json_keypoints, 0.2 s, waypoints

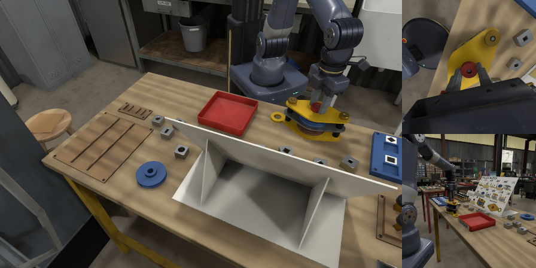R 469 -94 102, 1 -1 -100, 100 -8 1, 36. Camera 916 -630 607, -67 22 -70, 36 93 -6
{"arm": {"points": [468.7, -93.6, 221.8, 441.3, -92.1, 101.7, 497.4, -96.8, 102.0]}}

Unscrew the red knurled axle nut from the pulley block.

{"arm": {"points": [469.8, -93.4, 221.5, 460.8, -98.5, 101.5, 478.9, -90.0, 101.4]}}
